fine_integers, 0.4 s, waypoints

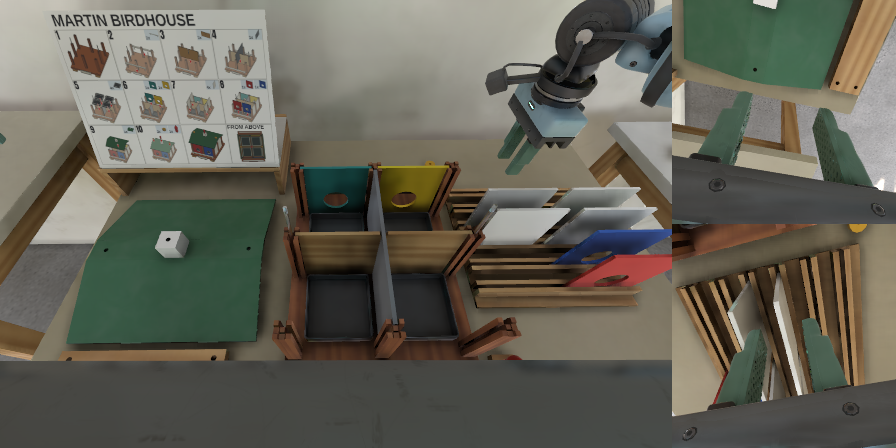R 554 -310 968, 0 1 -100, 100 1 0, 30. L 423 410 1104, -1 1 -100, -100 -2 1, 50. Base. Head 0 56. Camera 177 0 1318, 57 0 -82, 0 -100 0
55409,-30979,96843,-22042,-22343,-108,3032,42350,40977,110360,22399,-22012,-145,5012,0,0,0,-16,9699

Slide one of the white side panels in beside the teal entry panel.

54699,-36917,94307,-22008,-22438,-1,3032,42343,40965,110351,22399,-22014,-160,5012,-10,-12,0,-21,9700
